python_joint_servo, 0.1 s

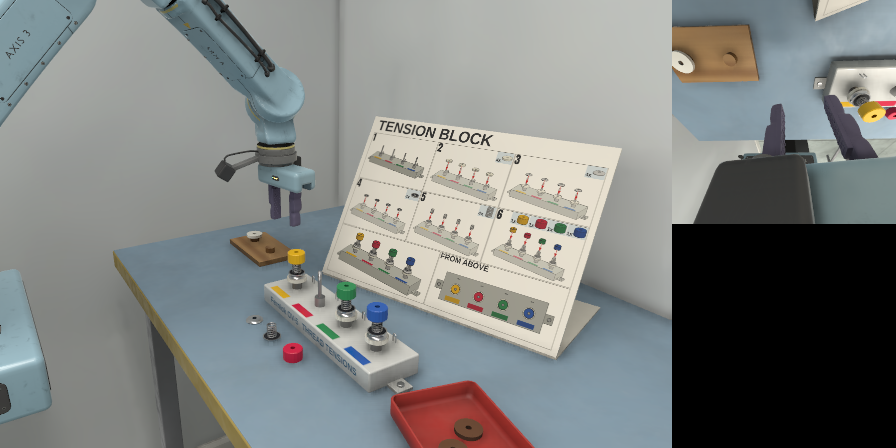R joints 1 36 5 101 -18 51 -19, 577 22 117, 0 0 -100, 19 -98 0, 41. Torso joints 518. Camera 161 -805 427, 51 79 -34, 84 -54 0
arm.servo_j([0.018, 0.622, 0.087, 1.761, -0.309, 0.894, -0.323])
arm.gripper.move(0.041)
torso.move(0.518)

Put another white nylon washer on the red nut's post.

arm.servo_j([-0.097, 0.647, 0.091, 1.709, -0.321, 0.926, -0.241])
